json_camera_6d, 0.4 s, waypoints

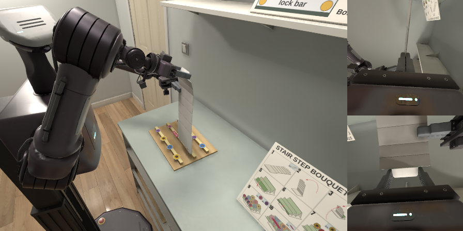R 37 -169 747, 82 11 56, -43 -51 74, 64. L 29 -117 844, 43 51 -74, 90 -26 35, 1. Base. Camera 787, -4 -81 -59
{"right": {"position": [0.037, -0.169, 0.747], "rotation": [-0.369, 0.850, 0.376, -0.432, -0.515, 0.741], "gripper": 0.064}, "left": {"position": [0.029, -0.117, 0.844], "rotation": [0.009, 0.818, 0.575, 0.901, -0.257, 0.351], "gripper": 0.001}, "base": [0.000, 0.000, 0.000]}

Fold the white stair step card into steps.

{"right": {"position": [0.036, -0.169, 0.747], "rotation": [-0.369, 0.850, 0.377, -0.436, -0.516, 0.737], "gripper": 0.055}, "left": {"position": [0.029, -0.116, 0.843], "rotation": [0.008, 0.816, 0.578, 0.901, -0.257, 0.351], "gripper": 0.000}, "base": [0.001, -0.002, -0.193]}
